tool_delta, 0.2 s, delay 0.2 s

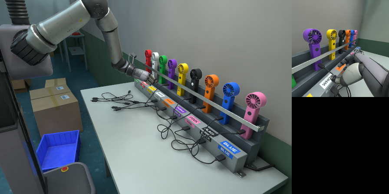R 42 323 857, 63 67 39, 61 -12 -78, 18, tips 13 18 104, 13 61 105, 6 37 62, -8 34 55. Base. Camera 1269, 0 43 90, 100 -1 0

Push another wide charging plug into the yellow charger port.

R455480474534512452501t500500500i500500500m500500500r500500500 B500500500
